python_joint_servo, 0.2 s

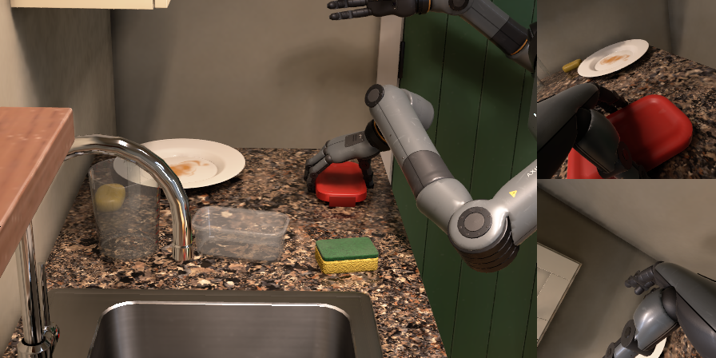R joints -29 54 54 137 -107 42 -71, 456 -324 342, 75 66 3, 65 -72 -22, 96, tips 17 -13 122, 29 106 124, 6 107 125, -18 107 121. L joints 44 22 -48 109 -159 80 -110, 484 -132 21, 5 -32 -95, -99 8 -8, 96, tips 17 12 122, 29 -106 123, 6 -105 125, -17 -101 121. Torso joints 653. Camera 650 1504 722, -1 -92 -39, -100 1 2
right.servo_j([-0.511, 0.938, 0.950, 2.393, -1.867, 0.736, -1.231])
right.gripper.move(0.096)
right.move_thumb(0.017, -0.013, 0.122)
right.move_index(0.029, 0.106, 0.124)
right.move_middle(0.006, 0.107, 0.125)
right.move_ring(-0.018, 0.107, 0.121)
left.servo_j([0.772, 0.388, -0.839, 1.898, -2.780, 1.399, -1.922])
left.gripper.move(0.096)
left.move_thumb(0.017, 0.012, 0.122)
left.move_index(0.029, -0.106, 0.123)
left.move_middle(0.006, -0.105, 0.125)
left.move_ring(-0.017, -0.101, 0.121)
torso.move(0.653)

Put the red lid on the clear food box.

right.servo_j([-0.511, 0.938, 0.948, 2.392, -1.868, 0.734, -1.231])
left.servo_j([0.786, 0.392, -0.840, 1.899, -2.770, 1.407, -1.913])
left.gripper.move(0.089)
left.move_thumb(0.017, 0.008, 0.123)
left.move_index(0.029, -0.105, 0.124)
left.move_middle(0.006, -0.107, 0.124)
left.move_ring(-0.017, -0.103, 0.121)
